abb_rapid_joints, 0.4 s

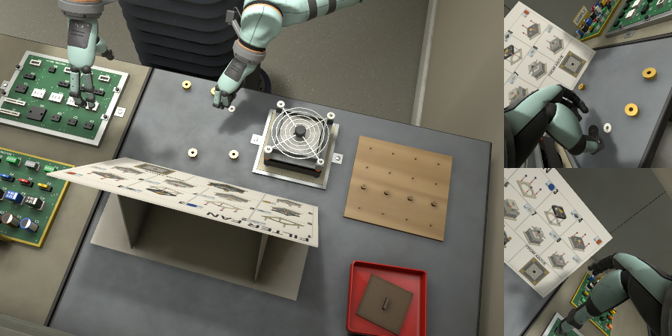R joints 121 25 -119 104 -126 59 -81, 462 15 244, 0 0 -100, 100 0 0, 81, tips 13 -10 103, 18 89 104, 3 90 105. L joints 4 51 -39 127 37 -70 57, 329 202 46, 0 0 -100, -93 36 0, 15, tips 14 -21 90, 14 -59 92, 6 -37 62. Torso joints 375. Base. Camera 841 386 933, -38 -10 -92, -25 97 0
T_ROB_R: MoveAbsJ [121.5,25.0,-118.9,103.9,-125.8,58.9,-80.8], vmax, fine, tool0;
T_ROB_R: g_MoveTo 80.6;
T_ROB_R: Set_thumb [12.6,-10.3,103.3];
T_ROB_R: Set_index [17.8,89.0,104.3];
T_ROB_R: Set_middle [3.4,89.6,105.3];
T_ROB_L: MoveAbsJ [3.9,51.3,-39.2,126.6,36.7,-70.0,56.8], vmax, fine, tool0;
T_ROB_L: g_MoveTo 14.5;
T_ROB_L: Set_thumb [13.6,-20.6,90.4];
T_ROB_L: Set_index [14.2,-58.8,91.8];
T_ROB_L: Set_middle [5.6,-36.6,61.8];
Set_torso [375.2];
Set_base [0.0,0.0,0.0];

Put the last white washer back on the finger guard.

T_ROB_R: MoveAbsJ [121.5,25.0,-118.9,104.0,-125.8,58.9,-80.8], vmax, fine, tool0;
T_ROB_L: MoveAbsJ [3.4,50.7,-40.0,124.4,35.0,-67.0,55.1], vmax, fine, tool0;
T_ROB_L: g_MoveTo 14.4;
T_ROB_L: Set_thumb [13.6,-19.9,90.4];
T_ROB_L: Set_index [14.2,-58.4,91.7];
T_ROB_L: Set_middle [5.7,-36.6,61.9];
Set_base [-0.1,-0.1,0.0];
